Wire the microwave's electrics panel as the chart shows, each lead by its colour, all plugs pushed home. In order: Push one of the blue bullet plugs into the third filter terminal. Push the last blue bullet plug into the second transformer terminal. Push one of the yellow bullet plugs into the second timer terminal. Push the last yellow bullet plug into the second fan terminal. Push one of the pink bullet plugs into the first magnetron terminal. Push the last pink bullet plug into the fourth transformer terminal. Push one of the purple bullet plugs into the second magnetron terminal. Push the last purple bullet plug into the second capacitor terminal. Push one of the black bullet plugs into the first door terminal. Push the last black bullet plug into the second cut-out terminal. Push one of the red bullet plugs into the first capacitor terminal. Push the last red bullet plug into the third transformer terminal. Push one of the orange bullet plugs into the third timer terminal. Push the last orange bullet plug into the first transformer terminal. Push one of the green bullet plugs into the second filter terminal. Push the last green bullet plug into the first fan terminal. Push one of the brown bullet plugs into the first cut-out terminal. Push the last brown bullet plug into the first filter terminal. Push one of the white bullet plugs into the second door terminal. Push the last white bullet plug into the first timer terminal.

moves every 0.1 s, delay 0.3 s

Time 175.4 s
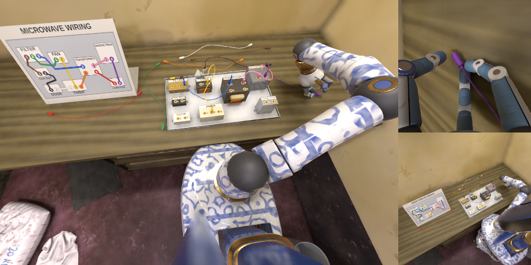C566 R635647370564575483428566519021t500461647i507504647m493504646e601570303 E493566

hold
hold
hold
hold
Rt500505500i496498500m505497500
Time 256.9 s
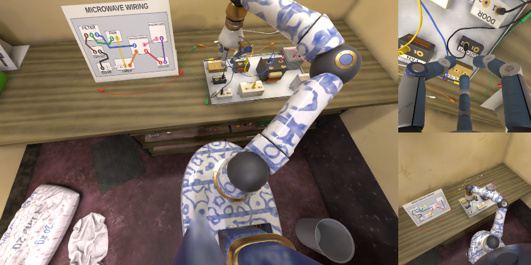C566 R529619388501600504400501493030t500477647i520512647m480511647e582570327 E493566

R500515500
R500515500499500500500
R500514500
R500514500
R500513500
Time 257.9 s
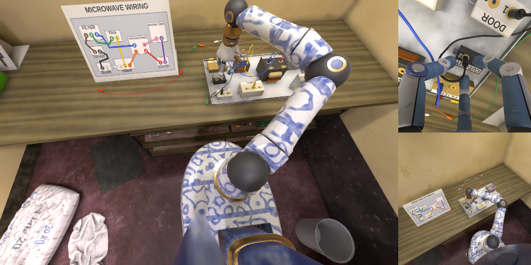C566 R528635388500600500400500492030t500477647i520512647m480511647e584577329 E493566

Rt500503500i497499500m503499500
Rt500505500i495497500m505498500
Rt500505500
Rt500505500i495497500m505497500
Rt500505500i495497500m505497500
Rt500505500i495497500m505497500
Rt500505500i495497500m505497500
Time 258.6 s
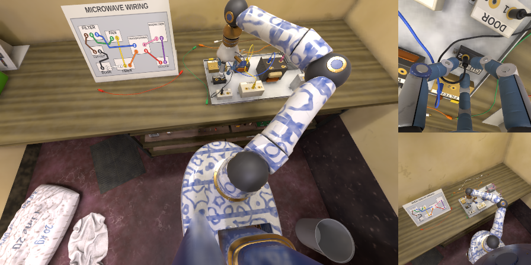C566 R528635388500600500400500492020t500482647i516509647m484509647e584577329 E493566

Rt500505500i495497500m505497500
Rt500505500i495497500m505497500
Rt500506500i494497500m505497500
Rt500506499i494497499m506497499
Rt500506499i493497499m506496499
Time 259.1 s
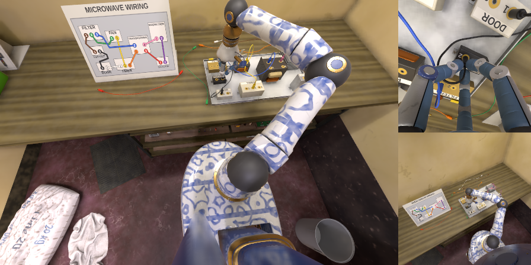C566 R528635388500600500400500492004t500490647i509505647m491505647e584577329 E493566

R500501500499500500500t500507499i496498498m503498498
Rt500507496i491496495m508495495
Rt500510495i487493493m512493493
hold
hold
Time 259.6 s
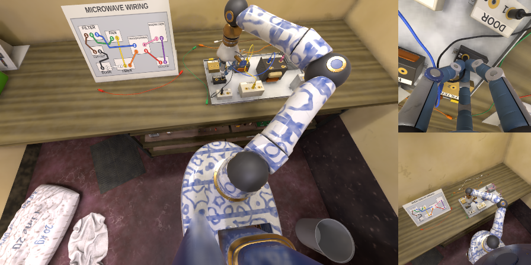C566 R528635389500600500400500493000t500493649i507505649m492505649e584577330 E493566

hold
R500503500
R500506499
R500509499e501499499
R500511500e500497498
R500513500e500497498
R500513500e501500499
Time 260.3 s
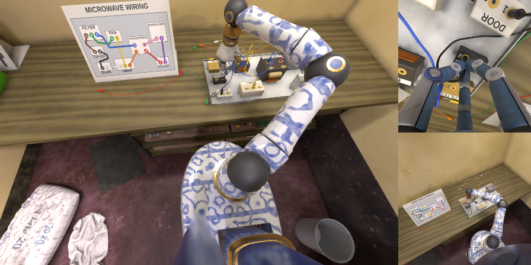C566 R528635389500600500400500492000t500493648i507504649m493504649e584577330 E493566

R500512500
R500508500
R500504500
R500504500
hold
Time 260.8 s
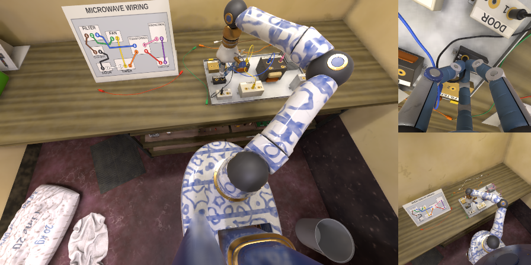C566 R528636389500600500400500492000t500493648i507504649m492504649e583575329 E493566

hold
Rt500507496i490494494m510494494
Rt500498498i499499497m501499497
Rt500487500i509505498m491505498
Rt500487500i512507499m488508499
Rt500487500i513508500m487508500
Rt500494499i507504500m493504500
hold
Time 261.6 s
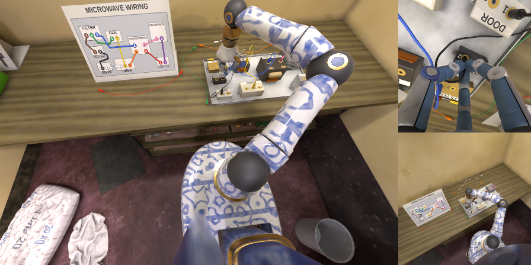C566 R528636388500600500400500492004t500489647i508504647m491504647e583574329 E493566

hold
R500499500
Rm501500500
hold
R500499500
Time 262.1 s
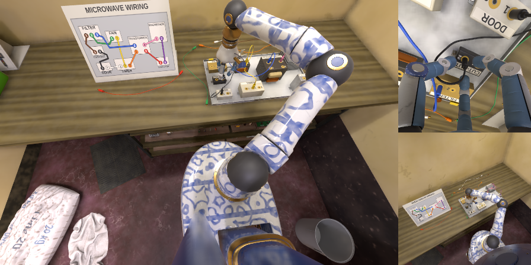C566 R528637388500600500400500492030t500477647i520511646m480511646e583575329 E493566

R500495500
R500488500
R500483500
R500480499
R500478500
R500477500
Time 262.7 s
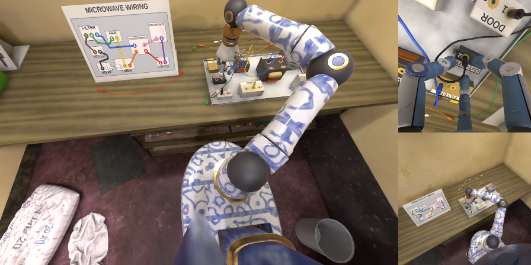C566 R528634388500600500400500492029t500477647i520511646m481511646e583573329 E493566

R500477500
R500476499
R500482499
R500491500
hold
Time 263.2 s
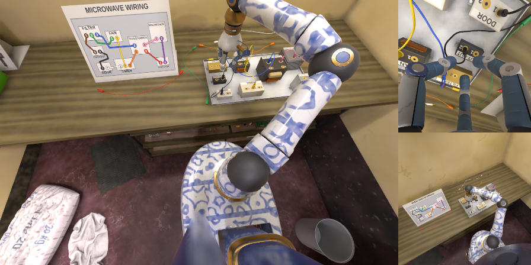C566 R528623388500600500400500493030t500477647i520511646m481511646e581568327 E493566

hold
hold
B500502500
B500508500
B500517500
B500527500
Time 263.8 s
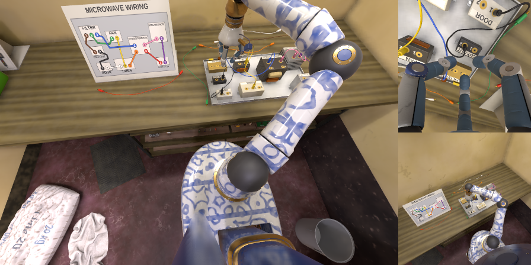C566 R528618388500600500400500493030t500477647i520511646m481511646e579566327 E493566

B500536500
B500543500
B500549500
B500553500
B500556500
